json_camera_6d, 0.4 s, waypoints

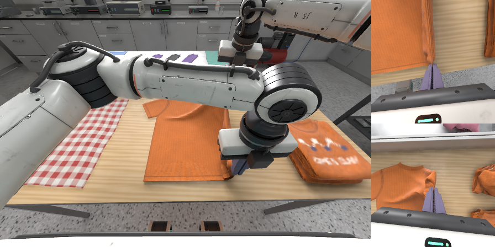R 175 -165 531, 0 48 87, 99 14 -8, 3. L 147 132 354, 9 66 75, 100 -6 -6, 3. Base. Head 0 49. Camera 427, 0 -66 -75
{"right": {"position": [0.175, -0.165, 0.531], "rotation": [0.164, -0.863, 0.478, 0.987, 0.143, -0.079], "gripper": 0.003}, "left": {"position": [0.147, 0.132, 0.354], "rotation": [-0.007, -0.751, 0.660, 0.996, -0.064, -0.061], "gripper": 0.003}, "base": [0.000, 0.000, 0.000], "head": [-0.001, 0.851]}

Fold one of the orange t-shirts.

{"right": {"position": [0.189, -0.158, 0.547], "rotation": [0.164, -0.863, 0.478, 0.986, 0.144, -0.079], "gripper": 0.004}, "left": {"position": [0.161, 0.135, 0.358], "rotation": [-0.008, -0.751, 0.660, 0.994, -0.078, -0.076], "gripper": 0.004}, "base": [0.000, 0.000, 0.000], "head": [0.001, 0.851]}
